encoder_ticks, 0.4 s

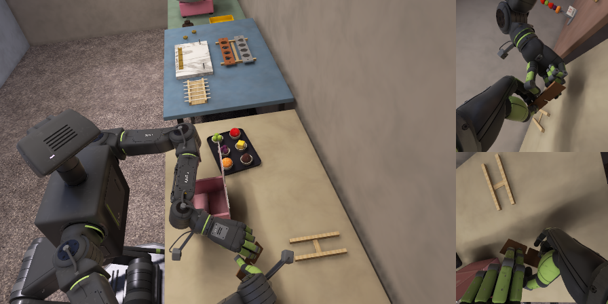R joints 97 63 -85 83 120 -89 78, 474 -275 93, -33 84 -43, 47 -25 -84, 32, tips 16 14 109, 16 80 109, 6 43 72, -10 41 63, -21 38 57. L joints 99 -11 -92 88 25 -71 62, 497 -248 114, 66 -5 -75, -54 67 -52, 0, tips 15 -40 124, 24 -53 125, 6 -53 125, -10 -42 56, -22 -42 51. Torso joints 223. Base. Camera 435 -677 923, 4 72 -69, 99 -14 -8
3155,2770,1080,2991,3418,1037,2933,32,16,14,109,16,80,109,6,43,72,-10,41,63,-21,38,57,3173,1920,1003,3047,2338,1240,2759,0,15,-40,124,24,-53,125,6,-53,125,-10,-42,56,-22,-42,51,223,0,0,2048

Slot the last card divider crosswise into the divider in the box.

3162,2784,1096,2962,3413,1022,2885,32,16,15,109,15,79,109,6,43,74,-10,41,65,-21,39,60,3174,1924,1004,3053,2339,1238,2759,0,18,-60,115,21,-42,120,6,-45,120,-10,-43,56,-21,-42,51,223,0,0,2048
